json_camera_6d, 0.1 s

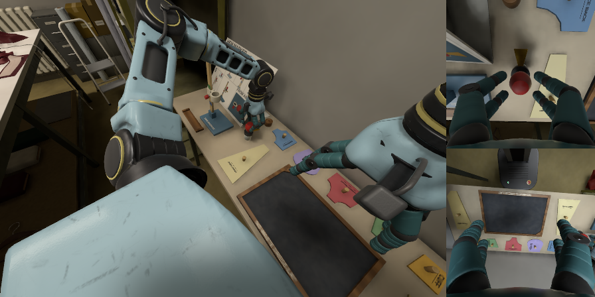R 176 69 224, 0 60 80, -58 -65 49, 112, tips 19 -66 131, 19 66 131, -19 66 131, -19 -66 131. L 121 -110 659, 0 59 81, 52 68 -51, 41, tips 19 28 131, 19 -29 131, -19 -29 131, -19 29 131. Base. Camera 561, 0 -60 -80
{"right": {"position": [0.176, 0.069, 0.224], "rotation": [-0.816, 0.464, -0.345, -0.578, -0.654, 0.488], "gripper": 0.112, "thumb": [0.019, -0.066, 0.131], "index": [0.019, 0.066, 0.131], "middle": [-0.019, 0.066, 0.131], "ring": [-0.019, -0.066, 0.131]}, "left": {"position": [0.121, -0.110, 0.659], "rotation": [0.851, -0.424, 0.310, 0.525, 0.684, -0.506], "gripper": 0.041, "thumb": [0.019, 0.028, 0.131], "index": [0.019, -0.029, 0.131], "middle": [-0.019, -0.029, 0.131], "ring": [-0.019, 0.029, 0.131]}, "base": [0.000, 0.000, 0.000]}

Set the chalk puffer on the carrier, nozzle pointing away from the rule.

{"right": {"position": [0.175, 0.070, 0.224], "rotation": [-0.816, 0.464, -0.344, -0.578, -0.655, 0.487], "gripper": 0.112, "thumb": [0.019, -0.066, 0.131], "index": [0.019, 0.066, 0.131], "middle": [-0.019, 0.066, 0.131], "ring": [-0.019, -0.066, 0.131]}, "left": {"position": [0.121, -0.103, 0.667], "rotation": [0.851, -0.427, 0.306, 0.525, 0.684, -0.507], "gripper": 0.033, "thumb": [0.019, 0.023, 0.131], "index": [0.019, -0.024, 0.131], "middle": [-0.019, -0.024, 0.131], "ring": [-0.019, 0.024, 0.131]}, "base": [0.000, 0.000, 0.000]}
